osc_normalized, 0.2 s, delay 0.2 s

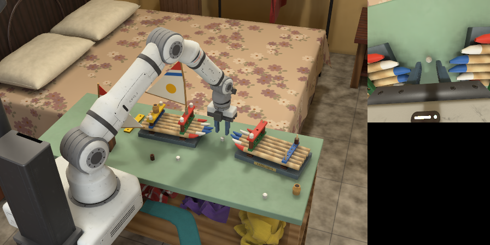R 647 -172 52, 1 0 -100, -1 -100 0, 33. Camera -648 -779 1154, 69 42 -59, 48 -87 -6

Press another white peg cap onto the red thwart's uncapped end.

[0.002, -0.003, -0.071, 0.014, 0.001, 0.014, 0.41]
